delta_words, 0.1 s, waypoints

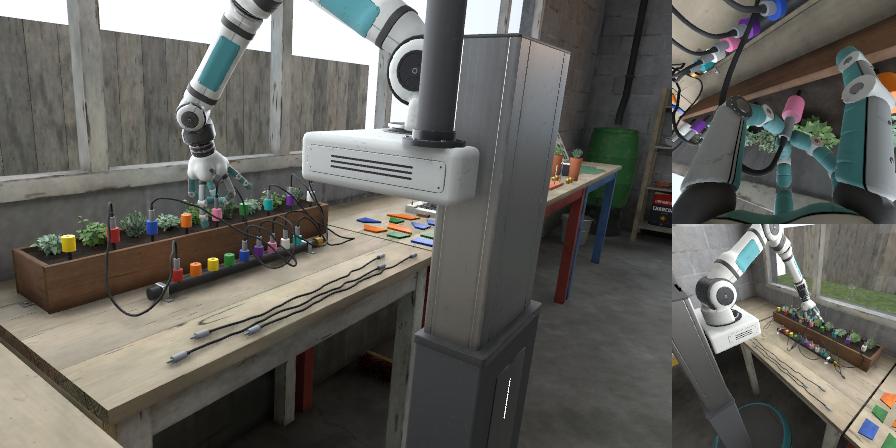R -296 294 1280, 14 92 36, -89 -4 46, 13, tips 0 -14 131, 89 -29 145, 7 14 132, -8 11 131, -95 -31 143. Base. Camera 455, 1 25 97, 100 -5 0

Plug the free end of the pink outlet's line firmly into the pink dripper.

R up 7 near 3 tipnear 11 cw 5 tipleft 5 close 1t500500499i504499498m500500500r500500500l497499498 B500500500
